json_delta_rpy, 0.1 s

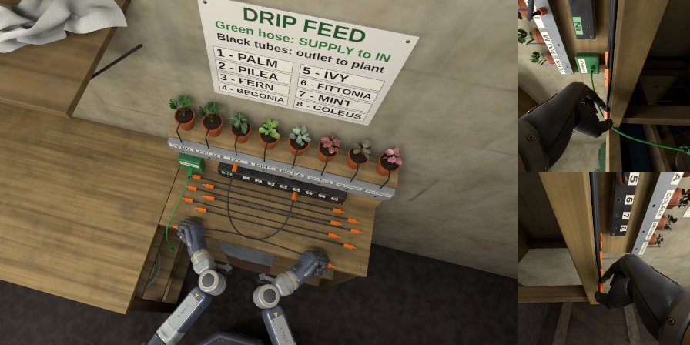R 552 -225 791, 17 -82 -54, 94 -2 33, 10, tips 15 29 124, 15 65 125, 7 44 75, -10 40 66, -21 39 60. L 550 268 791, 17 82 -54, -94 -2 -33, 9, tips 15 -30 124, 15 -64 126, 6 -44 74, -10 -40 66, -22 -39 59. Base. Camera 345 -47 1985, 36 9 -93, 25 -97 1

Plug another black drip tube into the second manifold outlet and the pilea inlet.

{"right": {"position": {"x": -0.2, "y": 0.2, "z": -1.4}, "rotation": {"roll": -0.2, "pitch": -2.7, "yaw": -0.1}}, "left": {"position": {"x": 0.7, "y": -0.4, "z": -1.0}, "rotation": {"roll": 0.4, "pitch": -3.2, "yaw": 0.0}}}
